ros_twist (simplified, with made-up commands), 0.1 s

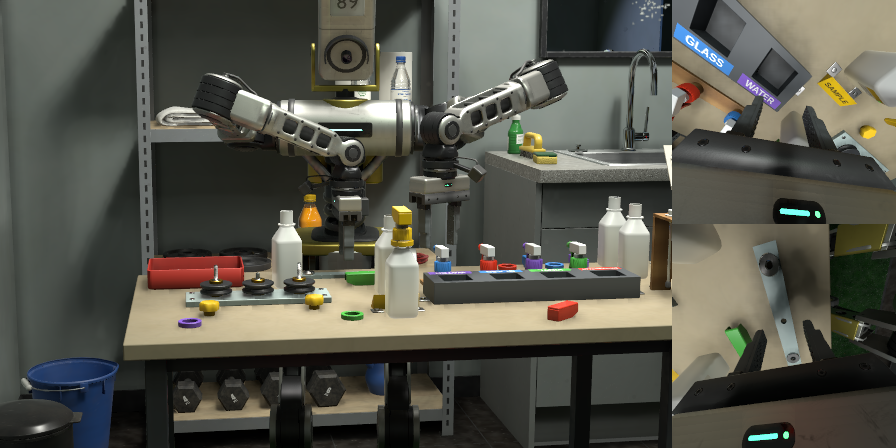R 249 4 52, 0 0 -100, -99 -15 0, 52. L 446 179 113, 0 0 -100, 59 -80 0, 56. Base. Camera 2453 14 464, -99 -1 -16, -1 100 0

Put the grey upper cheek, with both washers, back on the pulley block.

right_twist: {linear: {x: 0.001, y: 0.000, z: -0.042}, angular: {x: 0.00, y: 0.00, z: 0.00}}
right_gripper: {position: 0.052}
left_twist: {linear: {x: 0.000, y: 0.000, z: 0.000}, angular: {x: 0.00, y: 0.00, z: 0.00}}
left_gripper: {position: 0.056}
cmd_vel: {linear: {x: 0.000, y: 0.000}, angular: {z: 0.00}}
